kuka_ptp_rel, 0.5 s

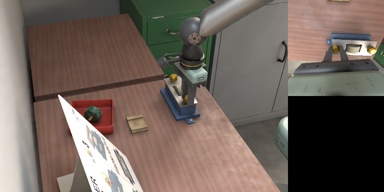R joints 24 10 4 116 -1 53 153, 431 -145 70, 0 0 -100, 14 -99 0, 23. Torso joints 361. Camera 806 679 774, -22 -76 -61, -96 28 0

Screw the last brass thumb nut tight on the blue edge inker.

PTP_REL {A1 -0.01, A2 -0.01, A3 -0.01, A4 0.02, A5 -0.01, A6 -0.03, A7 0.27}
GRIP(35.2)
